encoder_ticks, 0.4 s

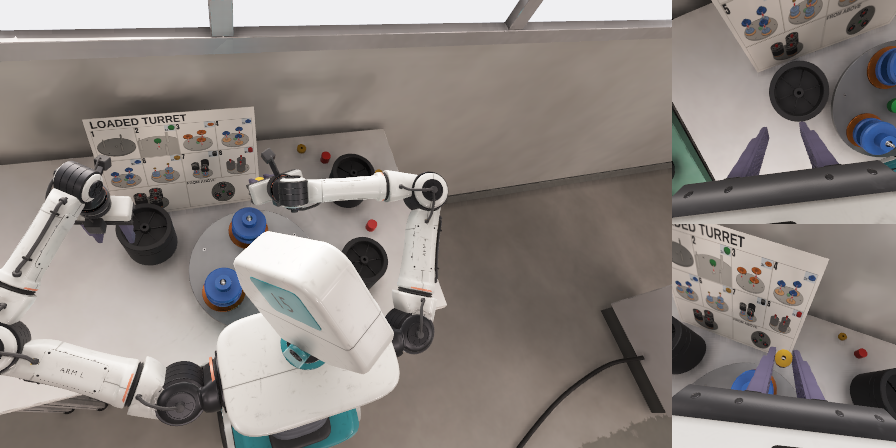R joints 113 23 -96 107 -105 76 -103, 532 -16 201, 60 12 -79, 20 -98 0, 30. L joints 122 61 -103 98 107 -103 25, 438 346 204, 0 0 -100, -20 -98 -1, 57. Torso joints 329. Base. Camera -26 146 1196, 35 -30 -89, -28 -94 20
3334,2304,954,3265,851,2914,872,30,3435,2746,881,3161,3264,873,2334,57,329,0,0,2048

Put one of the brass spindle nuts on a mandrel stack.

3335,2228,960,3362,831,2963,1039,20,3435,2746,881,3162,3263,873,2335,57,329,0,0,2048
